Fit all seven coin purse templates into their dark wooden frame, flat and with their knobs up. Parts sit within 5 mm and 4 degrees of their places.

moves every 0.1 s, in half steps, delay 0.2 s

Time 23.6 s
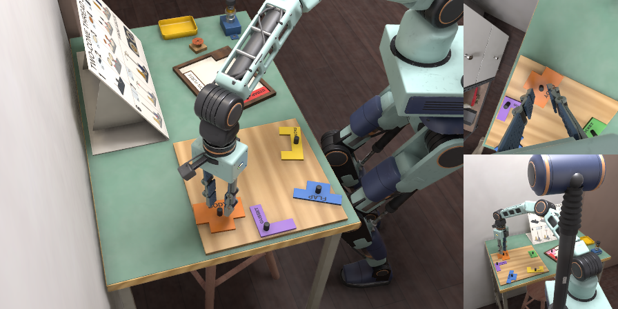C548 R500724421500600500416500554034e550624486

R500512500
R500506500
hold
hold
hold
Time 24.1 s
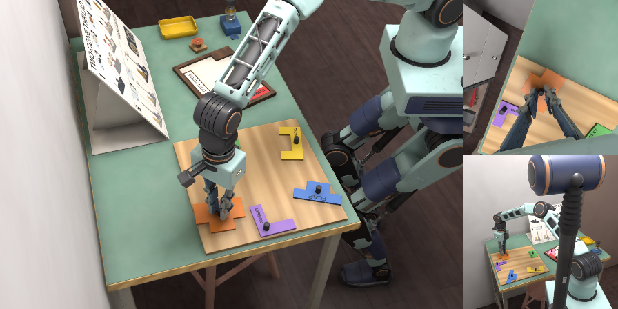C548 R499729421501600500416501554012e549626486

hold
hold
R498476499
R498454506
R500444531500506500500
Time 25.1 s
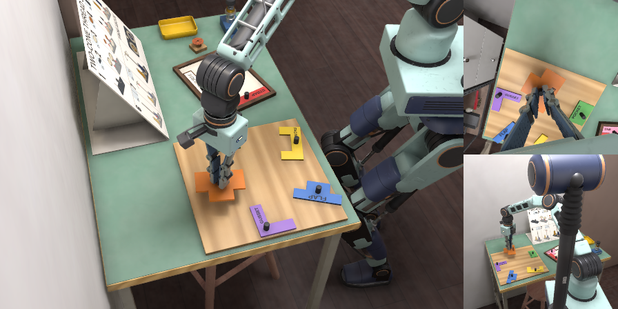C548 R499717436499600500423500564012e551614496

R500500610501538498500
R501500608501538498500
R502500604501538498500
R502500604502540501500
R500500601502538501500e519476544
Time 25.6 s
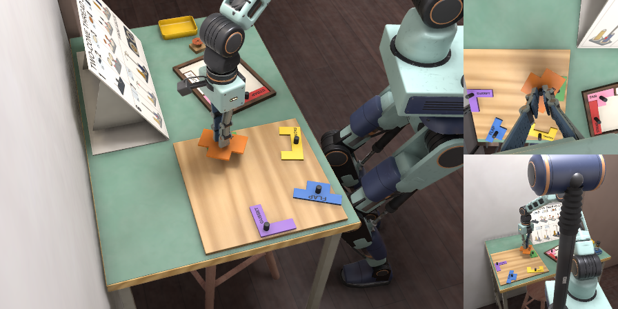C548 R500717466500600499449501586012e556601513

R500498601502538499500
R499500605501538498500
R501500608500538500500
R500500610502538501500
R500500610502536499500
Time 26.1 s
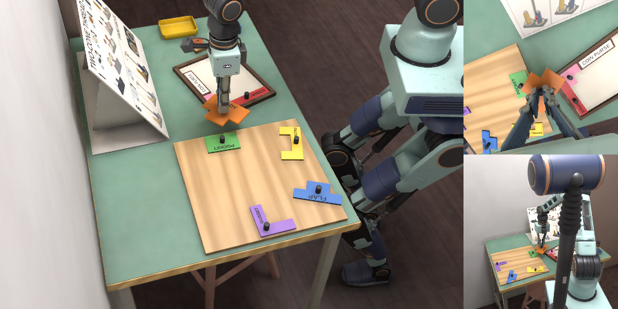C548 R500717494500600499484501599012e562594525

R499502607502532499500
R500504601500528500500
R501514583500520500500
R500526562502514501500
R500534533
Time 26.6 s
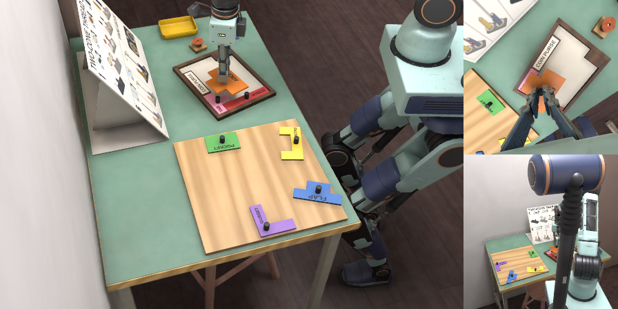C548 R500717523500600500514500599012e566592535

R500534508
R500526500
R501518498
R500508500
R500504500
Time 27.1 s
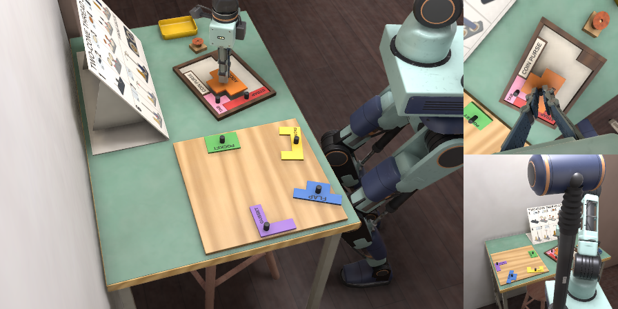C548 R500725529500600501518499598012e563595538

R500502500
R500502500
hold
hold
hold
R500504500498502499500
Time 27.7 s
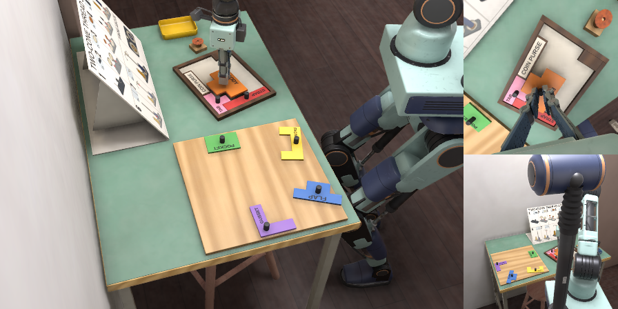C548 R500727529500600501518499598012e563595538

R502508501
R502510501
R502510501
R501510498
R499508498
R499504498
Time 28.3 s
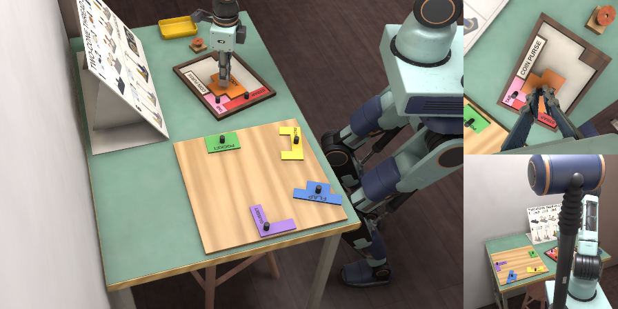C548 R500728529500600500519500598012e562596538

hold
hold
R500500500500500500511
hold
hold
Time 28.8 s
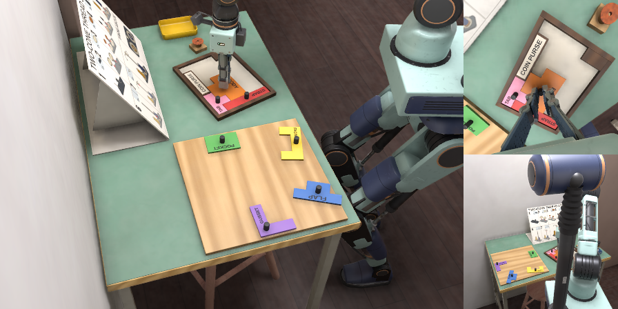C548 R500730528500600500519500598012e561597538

hold
hold
hold
R500480500500500500511e513490505
R501458496500498500500e522480504
R501450473500488500500e523478492
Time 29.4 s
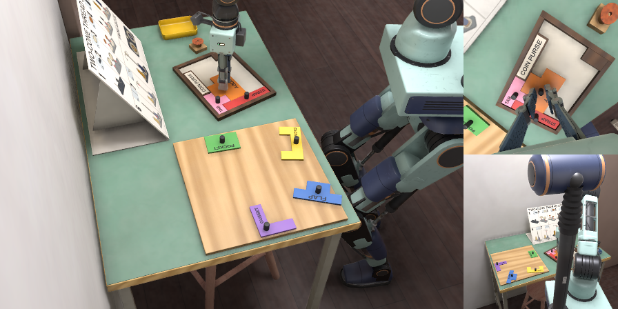C548 R500729528500600500519500598023e561597538

R500458444500474500500e515484483
R498474421502456501500
R498488406500442500500
R497498400500434500500
R499500401500430500500
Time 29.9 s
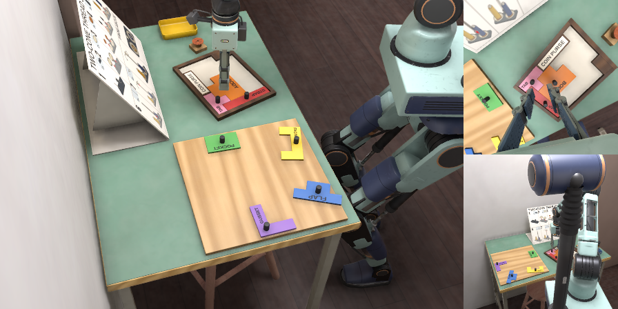C548 R500719515499600500494500600034e565593535

R501500403500430500500
R500500405500432500500
R498504413500442500500
R498506423500454500500
R499510440498468499500
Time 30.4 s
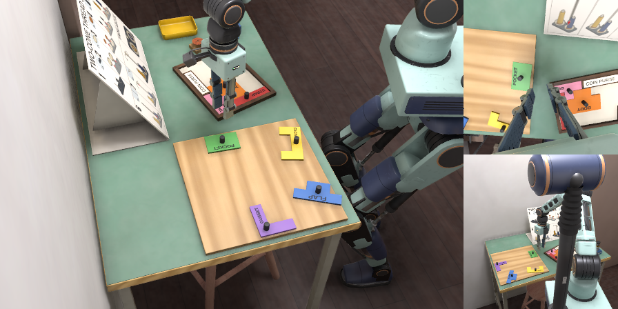C548 R500719489500600501435499576034e560597528

R499514456498478499500
R501516473499488502500
R500514485499494502500
R501510496
R498506499
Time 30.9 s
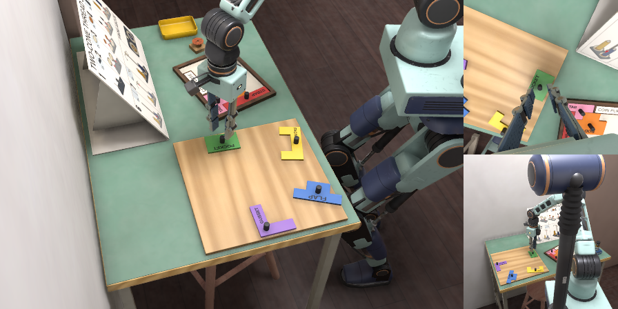C548 R500722476500600501419499559034e555602522

hold
R500500500
hold
hold
R500512500
R500522500e488514505
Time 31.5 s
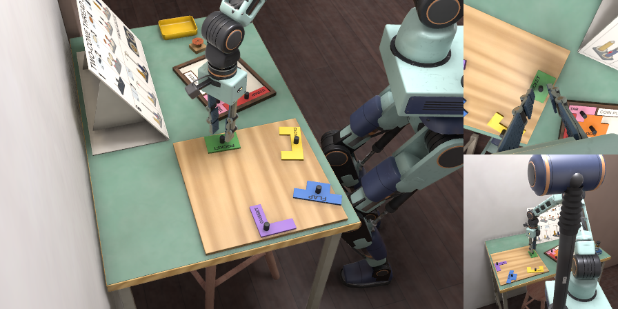C548 R499724476500600500419500558034e554602521

R502524501e488514505
R501520502500500500466e492510500
R499512502
R500506500
R500502500
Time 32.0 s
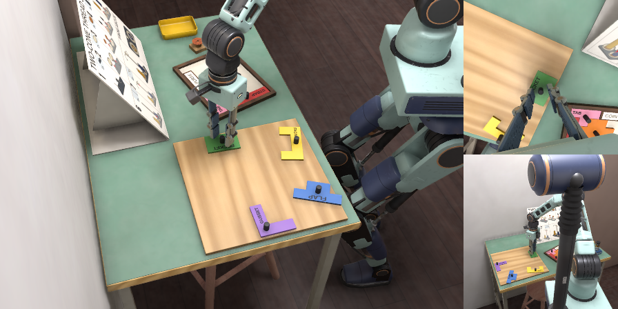C548 R500728476500600500419500558033e552605522

hold
hold
hold
hold
R500478500
R501456504500502500500
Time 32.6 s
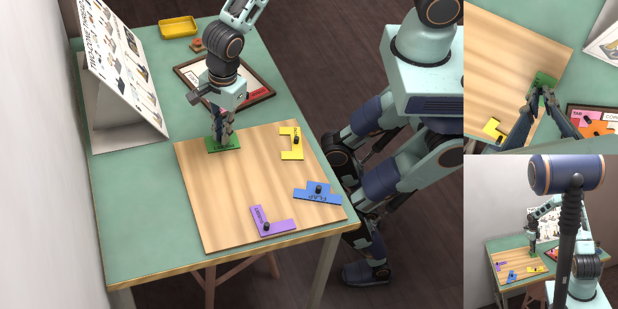C548 R500729476499600500419500558012e552605522

R508444531500514500500
R517450560501528498500
R523468585499544498500
R525484600499558498500
R528496607501568498500
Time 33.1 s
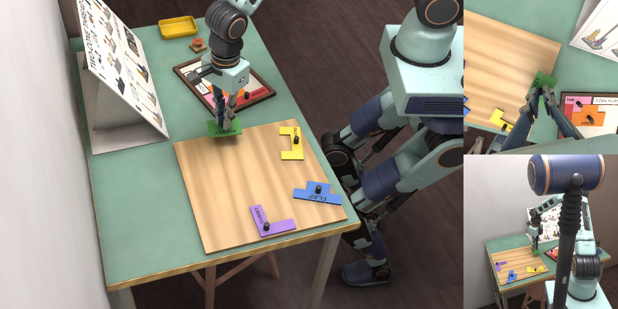C548 R501720480499600500423499564012e559598525

R528498607501572498500
R528500607500574500500
R528500607500572500500
R529502603501564498500
R525504593501554498500
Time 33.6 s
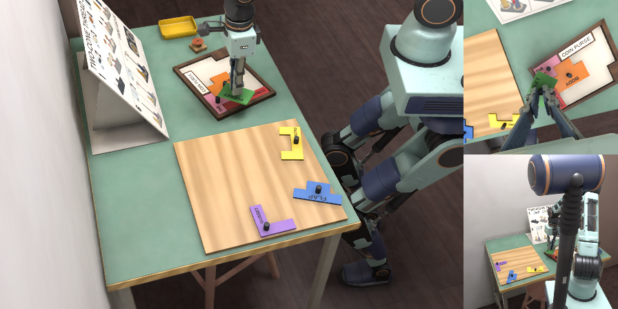C548 R509717511500600499479501598012e571588534

R519514577501542498500
R516526558502528501500
R508534531502514501500
R504532509e482514512
R500526500
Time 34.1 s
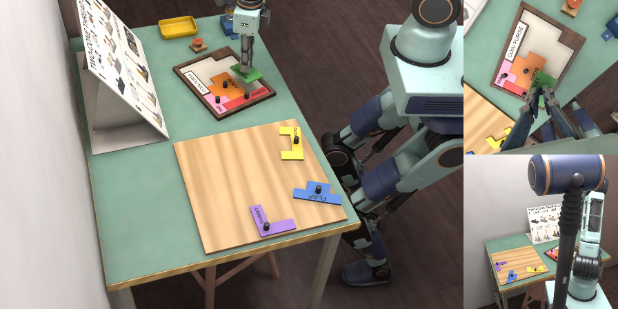C548 R515720534500600499526501597012e575586539

R500518500
R500510500
hold
R500502500
hold
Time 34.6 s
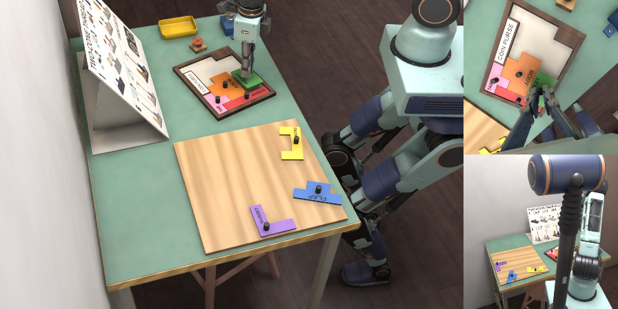C548 R516726535500600500527500596012e572589541

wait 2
R501506498502500501500
R502510499504498499500
R502512499
R500512500
R501510498
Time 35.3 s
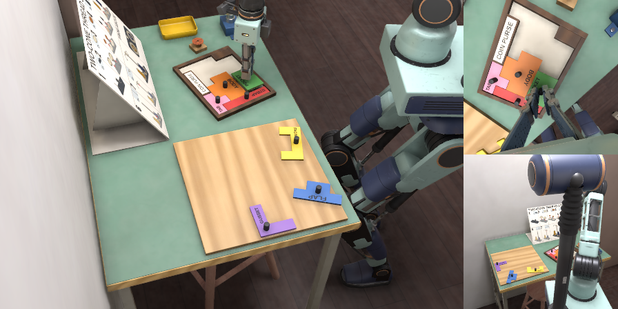C548 R516727535500600501526499596012e571589540

R501508498
hold
R502502501
hold
hold
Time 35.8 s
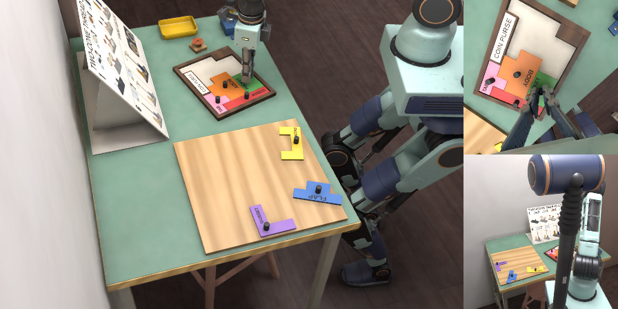C548 R516730535500600502526498596012e569590539

hold
R500502500500500500511
hold
hold
hold
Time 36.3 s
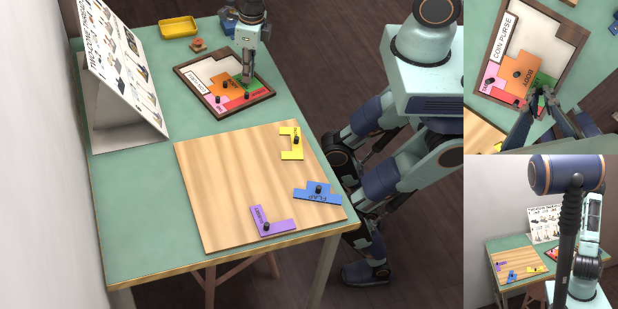C548 R516730535500600501526499596013e569590540

hold
hold
R500478500500500500511
R501458496
R513450474500502500500
R525458451500506500500
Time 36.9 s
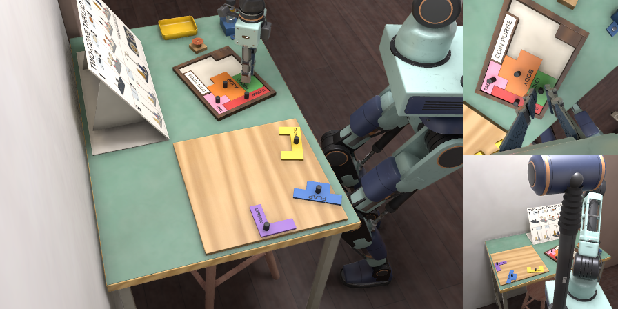C548 R516727535500600501526499596025e570589539

R535474429500508500500
R541488416500510500500
R544496410498512499500
R545500408498514499500
R547500409499516498500
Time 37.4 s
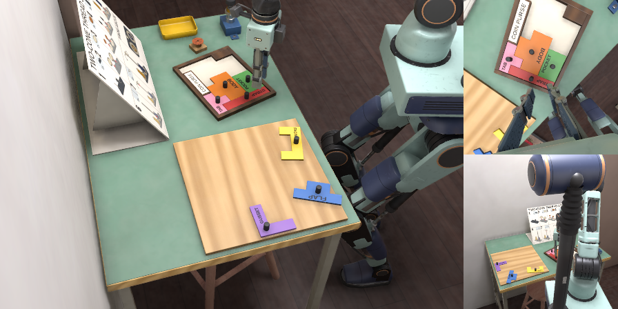C548 R525719518499600502533499594034e579582531

R545500408499514498500
R544500410498514499500
R544500412498512499500
R541502422498510499500
R535506431498508499500
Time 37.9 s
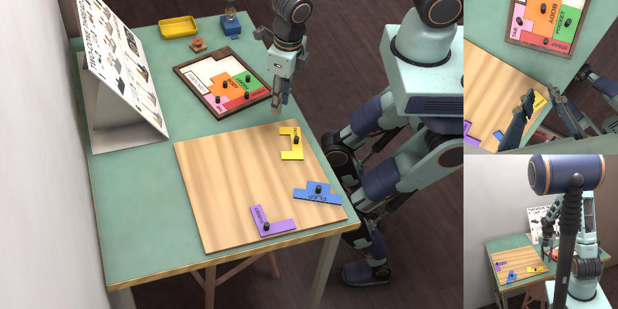C548 R537719493500600501546499589034e584580519

R527510445498506499500
R519514459498504499500
R512516476
R507514487498502499500
R503510497
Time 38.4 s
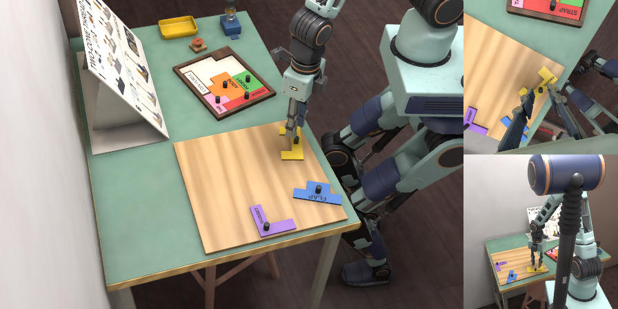C548 R545722478500600501551500586034e585580510

R500506500e490504506
hold
hold
R501500498
hold
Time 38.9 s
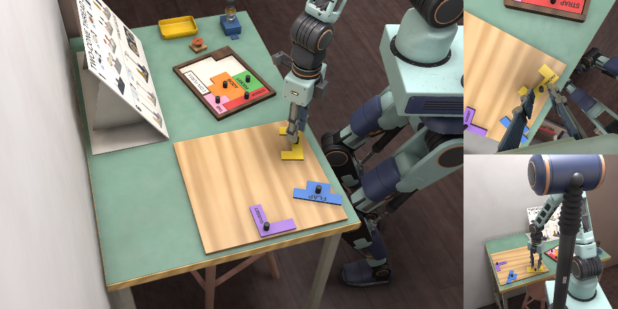C548 R545724477500600500552500586034e582581510

R500502500
R498512499
R500522500
R500522500
R499520502500500500466
